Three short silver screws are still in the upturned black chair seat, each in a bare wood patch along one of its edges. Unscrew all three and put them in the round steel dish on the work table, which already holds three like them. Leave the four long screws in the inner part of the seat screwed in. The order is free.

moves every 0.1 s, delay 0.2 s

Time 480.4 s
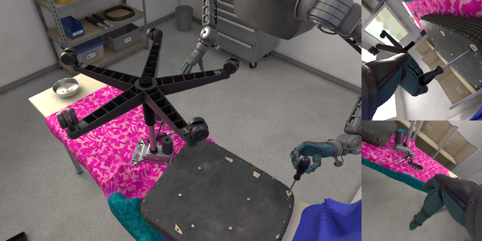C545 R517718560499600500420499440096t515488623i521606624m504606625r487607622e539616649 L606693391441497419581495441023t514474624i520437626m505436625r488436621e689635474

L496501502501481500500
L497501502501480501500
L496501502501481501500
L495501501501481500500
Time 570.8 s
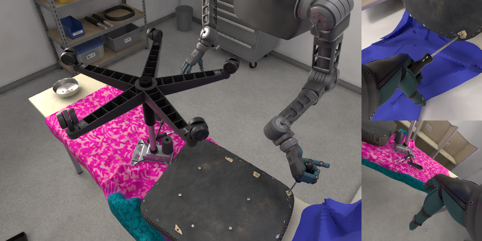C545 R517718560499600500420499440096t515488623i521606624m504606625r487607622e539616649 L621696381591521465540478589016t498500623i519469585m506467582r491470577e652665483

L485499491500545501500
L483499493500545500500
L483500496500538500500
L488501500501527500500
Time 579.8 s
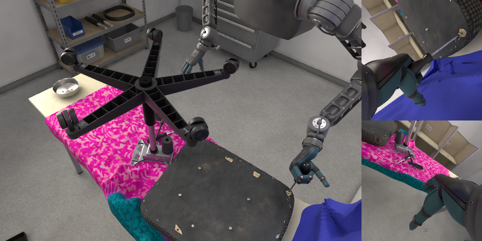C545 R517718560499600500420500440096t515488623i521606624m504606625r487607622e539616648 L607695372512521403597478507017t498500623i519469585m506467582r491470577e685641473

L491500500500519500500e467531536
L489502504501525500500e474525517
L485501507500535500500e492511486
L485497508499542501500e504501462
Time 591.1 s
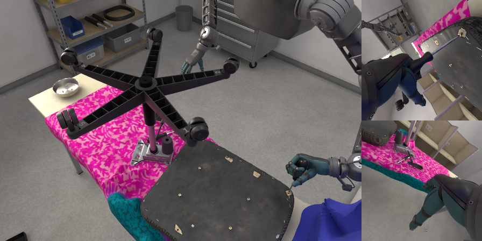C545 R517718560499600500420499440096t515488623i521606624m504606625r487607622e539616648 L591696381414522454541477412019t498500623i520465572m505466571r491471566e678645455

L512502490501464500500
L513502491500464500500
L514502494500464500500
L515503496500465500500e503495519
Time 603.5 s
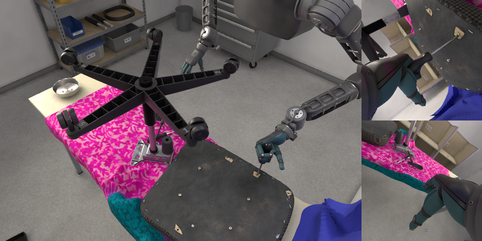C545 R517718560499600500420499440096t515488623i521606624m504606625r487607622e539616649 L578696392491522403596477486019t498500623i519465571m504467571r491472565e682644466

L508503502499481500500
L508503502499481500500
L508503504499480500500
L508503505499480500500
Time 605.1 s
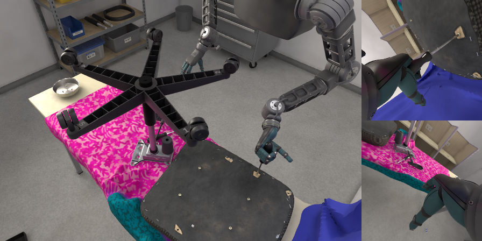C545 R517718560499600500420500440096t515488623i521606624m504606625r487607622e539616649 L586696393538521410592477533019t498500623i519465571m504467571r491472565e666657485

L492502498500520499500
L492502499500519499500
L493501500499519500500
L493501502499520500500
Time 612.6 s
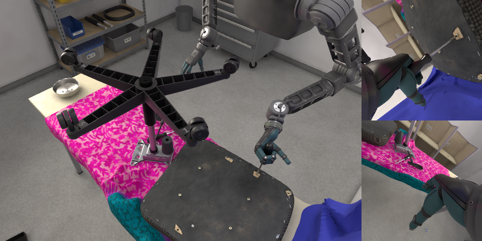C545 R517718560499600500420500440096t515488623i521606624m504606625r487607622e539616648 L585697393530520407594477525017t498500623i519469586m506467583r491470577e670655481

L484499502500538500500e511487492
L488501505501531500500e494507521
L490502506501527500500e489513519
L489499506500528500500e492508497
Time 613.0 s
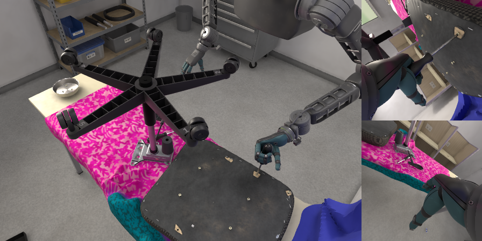C545 R517718560499600500420500440096t515488623i521606624m504606625r487607622e539616649 L574697393467520408590477463017t498500623i519469586m506467583r491469578e682644468

L488498507499534500500e496503474
L488498511499540500500e496500457
L489498514500544500500
L491498515500544500500
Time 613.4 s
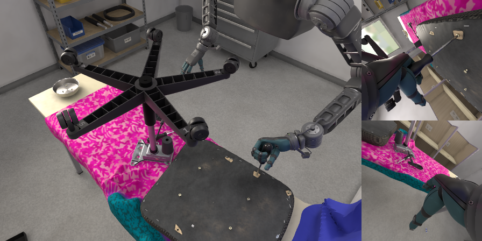C545 R517718560499600500420500440096t515488623i521606624m504606625r487607622e539616648 L568697398429520432564477427017t498500623i519469586m506467583r491469578e679647468

L493499517500544500500
L496500519500544500500
L500500518500544500500
L503500515500539499500
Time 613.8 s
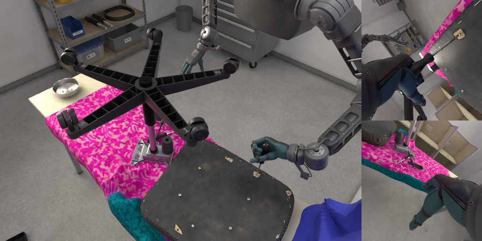C545 R517718560499600500420499440096t515488623i521606624m504606625r487607622e539616649 L563697406404520481515477404017t498500623i519469586m506467583r491469578e674646445

L502500509500523499500
L501500504500508499500
hold
hold
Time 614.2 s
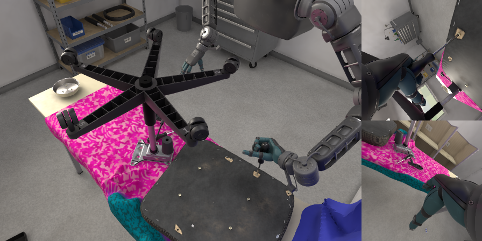C545 R517718560499600500420499440096t515488623i521606624m504606625r487607622e539616649 L564697414407520531465477409017t498500623i519469586m506467583r491469578e663644427

hold
Li500500496m500502493r501502492
Lm500502492
Li499500496r501502492
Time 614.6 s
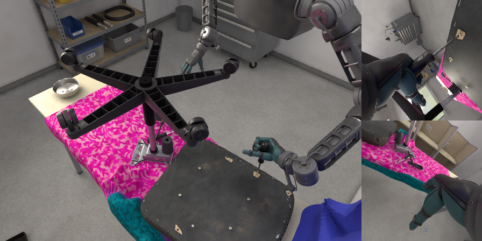C545 R517718560499600500420499440096t515488623i521606624m504606625r487607622e539616649 L564697414407521532464478409017t498500623i519469586m506467582r491469578e662644427

Li500500496m500499495r500500495
Lr500500494
Li500499497m500498497r499500494
Li500499497m500498497r499500494
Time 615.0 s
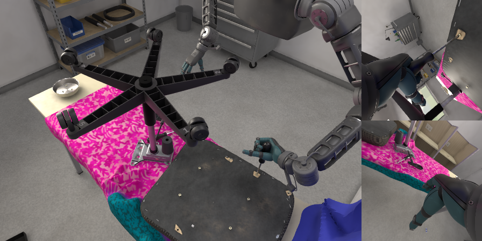C545 R517718560499600500420500440096t515488623i521606624m504606625r487607622e539616649 L564697414407521532464478409016t498500623i519469580m506468574r492471569e662644427

Lm499498497
Li500499497m499498497
Li500499497m499498497
Li500498497
hold
L499500499500498500500
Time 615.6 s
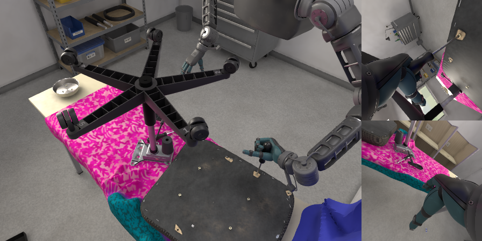C545 R517718560499600500420500440096t515488623i521606624m504606625r487607622e539616649 L564697414407521531464478409018t498500623i519467574m505467571r491471567e662644427

L498501494500486501500
L497501488499472501500e524503530
L499502486500465500500
L500502485500464501500
L502502485500464501500
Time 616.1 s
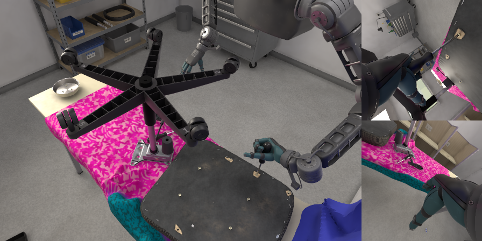C545 R517718560499600500420500440096t515488623i521606624m504606625r487607622e539616649 L563697411403521512483477404019t498500623i519466574m505466572r491471567e667645433

L505502486500463501500
L507502487500463501500
L508502487500463502500
L510503488499463502500e502508551
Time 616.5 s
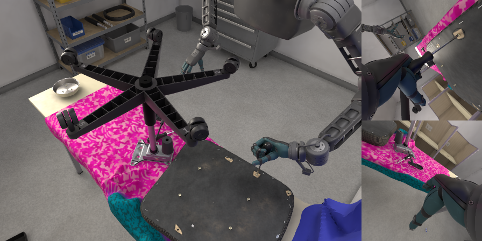C545 R517719560499600500420500440096t515488623i521606624m504606625r487607622e539616648 L564697402410522462533477408019t498500623i519466574m505466572r491471567e677645451

L512503490499464501500e499506545
L513504492499465500500
L513503494499466501500
L513503496499465501500e501500502
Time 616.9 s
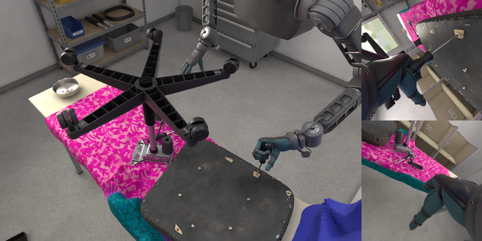C545 R517718560499600500420500440096t515488623i521606624m504606625r487607622e539616648 L570696395441521422575477438019t498500623i519466574m505466572r490471567e680646468

L514503497499464500500
L514503499498464500500
L514503503498463500500
L514503505499463500500
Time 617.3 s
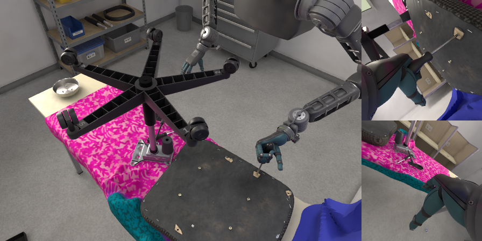C545 R517719560499600500420499440096t515488623i521606624m504606625r487607622e539616648 L578696392486522403596478481019t498500623i519466574m504466572r490471567e682644467

L513503506499463500500e456529533
L513503508498463499500e460525509
L512503509498464499500e462523494
L511503511499464499500e461523487
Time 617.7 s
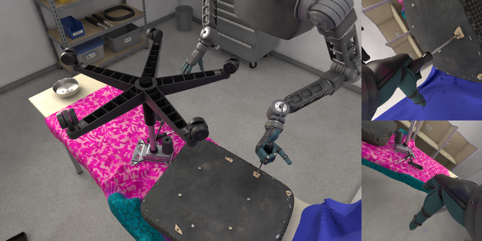C545 R517718560499600500420499440096t515488623i521606624m504606625r487607622e539616648 L586696393537522410592478532019t498500623i519466574m504466572r490471567e667657484

L510503512499464499500e459521482
L506503509499474498500e470514485
L501503505
hold
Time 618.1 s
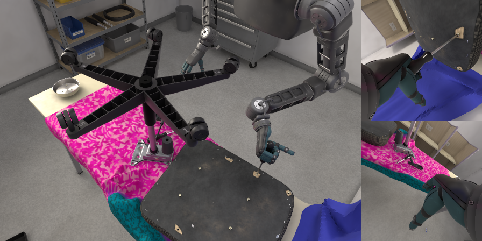C545 R517718560499600500420499440096t515488623i521606624m504606625r487607622e539616649 L593697398577522440564478574019t498500623i519466574m504466572r490471567e652666480

hold
Li500501503m500501505r500501505
Li500501504m500499507r500499507
Li500500504m501498507r500499508
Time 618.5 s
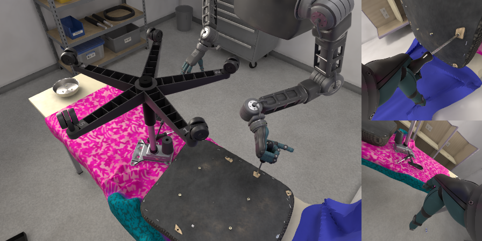C545 R517718560499600500420499440096t515488623i521606624m504606625r487607622e539616648 L594696400582522448556478580019t498500623i519466574m504466572r490471567e648667478

Li500501504m501499507r500498508
Lm500501504r500500505
Li500501503m500502503r501500503
L500500500i500501503r501500500
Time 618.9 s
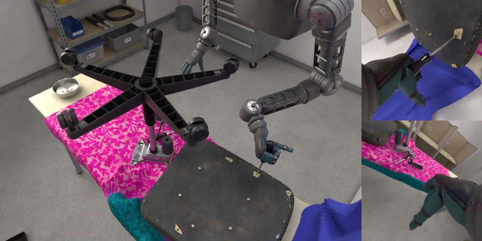C545 R517718560499600500420499440096t515488623i521606624m504606625r487607622e539616649 L594697400583521448556478580019t498500623i519467578m505465579r490471576e648667478

Li500501503m501501500
Li500501503
Li500501503
hold
Li500500501
hold
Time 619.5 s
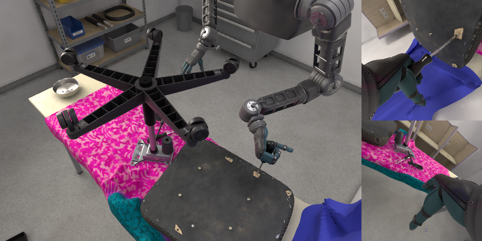C545 R517718560499600500420500440096t515488623i521606624m504606625r487607622e539616649 L594697400583520448556478580017t498500623i519469585m506467582r491470578e648667478

Le495501511
Le490501523
L499500501500500501500e487500528
Le485499527
L500500500500501500500r500499500e487498524
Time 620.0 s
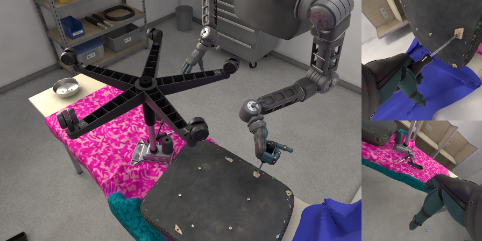C545 R517718560499600500420499440096t515488623i521606624m504606625r487607622e539616649 L594697400583520448556478580017t498500623i519469585m506467582r491470578e646667483

L497500496500513500500e516494506
L493499491500529500500e548486486
L491499488499539499500
L487499489499542500500e563471471
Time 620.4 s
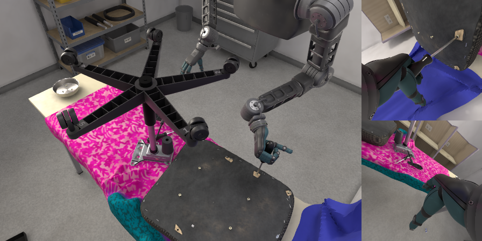C545 R517718561499600500420499440096t515488623i521606624m504606625r487607622e539616649 L592697398575521438566478572017t498500623i519469585m506467582r491470578e644666491

L483500492500544500500e559466464
L483499494500544500500
L483499497500544500500
L481499499500544501500
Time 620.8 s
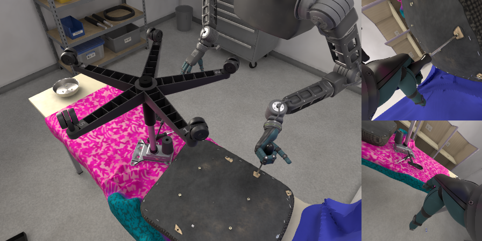C545 R517718561499600500420500440096t515488623i521606624m504606625r487607622e539616648 L584697393525520405595477521017t498500623i519469585m506467582r491470578e670655479

L483499502500538501500
L489501504501527500500
L492501505501519499500e483521542
L493501505500517500500e482519530
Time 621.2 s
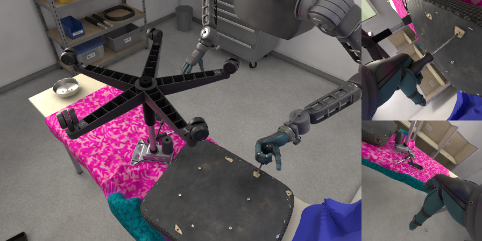C545 R517719560499600500420500440096t515488623i521606624m504606625r487607622e539616648 L574696393469520407591478465017t498500623i519469585m506467582r491469578e683642465

L493499502500517501500e489511508
L493499503500521500500
L489499508499531500500e501499466
L487499512499540500500
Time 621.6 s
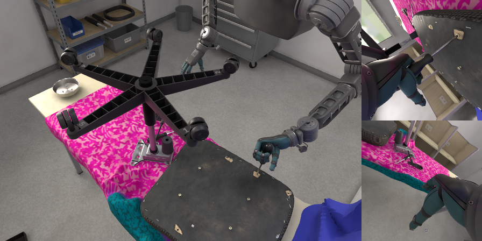C545 R517718560499600500420499440096t515488623i521606624m504606625r487607622e539616649 L571697395447521418579478443017t498500623i519469585m506467582r491469578e677649477

L489498513500543500500
L492498515500544500500
L494499518500544500500
L497499518499544500500
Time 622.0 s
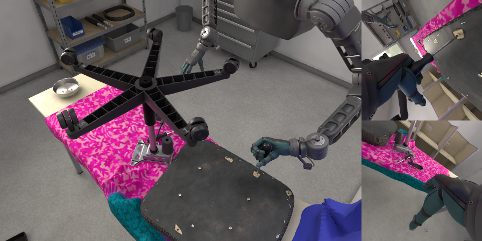C545 R517718560499600500420499440096t515488623i521606624m504606625r487607622e539616649 L565697401414520453543477413017t498500623i519469585m506467582r491469578e676648458

L500500518499544499500
L502500515500537499500
L502500508500521499500
hold
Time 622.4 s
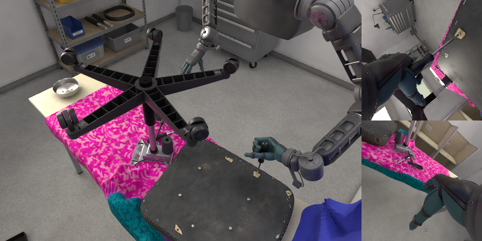C545 R517718560499600500420499440096t515488623i521606624m504606625r487607622e539616649 L563696412404520520475477406017t498500623i519469585m506467582r491469578e667646434

hold
hold
Li500500496m500499496r500500496
Lm500502493r500502492
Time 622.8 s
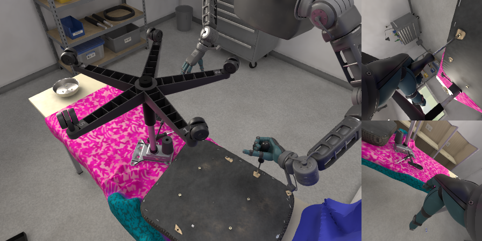C545 R517718560499600500420500440096t515488623i521606624m504606625r487607622e539616648 L564696414407520531464477409017t498500623i519469585m506467582r491469578e662645428

Li500500496m500502493r500502492
Li500500496m500501494r500501493
Li500499496m500499496r500499495
Lm500498497r500499495
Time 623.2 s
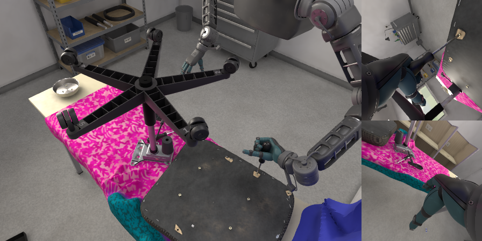C545 R517718560499600500420500440096t515488623i521606624m504606625r487607622e539616649 L564696414407520531464477409016t498500623i519469581m506469575r491471571e662645428

Li500499497m500498497r501499495
Li500499497m499498497r501500494
Li500499497m499498497r501500494
Li500499497m499498496
Li500498497
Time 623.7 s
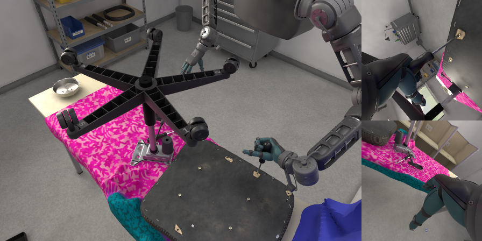C545 R517718560499600500420500440096t515488623i521606624m504606625r487607622e539616649 L564696414407521531464477409018t498500623i519468576m506467572r492471567e662645428

Lr500499495
L500500499500498500500
L498501494500486500500i500498498
L497502489501472500500i501498497e522504530
L499502486501465500500e526505541
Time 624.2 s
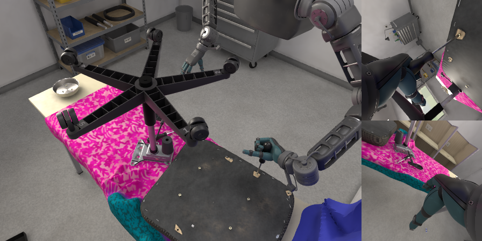C545 R517718560499600500420499440096t515488623i521606624m504606625r487607622e539616649 L564696414407521530465477409019t498500623i519466573m505466571r492471566e662645428

L501502485501464500500e525505546
L503502485500464501500
L505502486500463501500
L507503488500463501500
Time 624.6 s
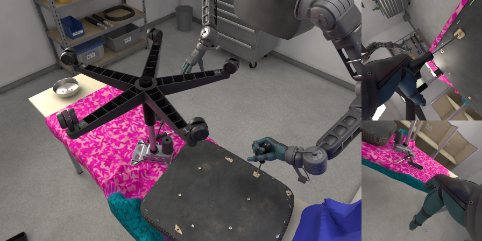C545 R517719560499600500420500440096t515488623i521606624m504606625r487607622e539616648 L563697406403522487508478403020t498500623i520465572m505466571r491471566e672647443

L509503488500463501500
L511503489500463501500
L512504491500464501500
L511504494499469501500
